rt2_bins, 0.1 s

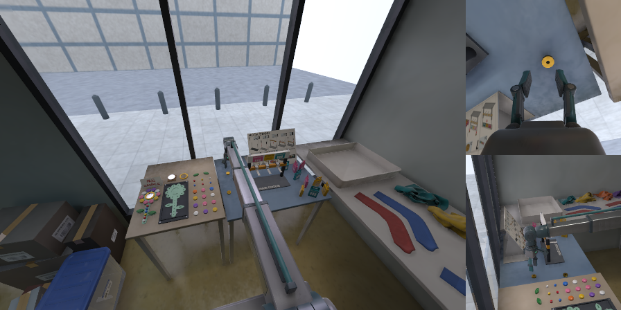R 931 -20 35, 0 0 -100, 53 85 0, 45. Base. Camera 40 151 823, 78 -18 -60, -22 -98 0

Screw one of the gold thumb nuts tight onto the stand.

0 128 129 127 128 128 128 135 128 128 128
